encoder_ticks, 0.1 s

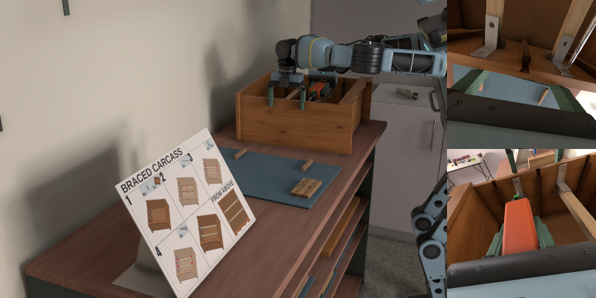R joints 93 40 -85 97 -57 28 -51, 540 -17 176, 19 90 -39, 98 -21 0, 42. L joints 115 15 -98 50 -83 89 -67, 642 159 176, 1 1 -100, -98 20 -1, 110. Torso joints 466. Base. Camera 451 2079 750, 21 -91 -36, -98 -21 -2
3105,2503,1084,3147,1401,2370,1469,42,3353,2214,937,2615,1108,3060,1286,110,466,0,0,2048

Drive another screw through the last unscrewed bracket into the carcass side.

3103,2503,1085,3146,1401,2370,1467,32,3353,2214,937,2616,1108,3059,1288,110,466,0,0,2048
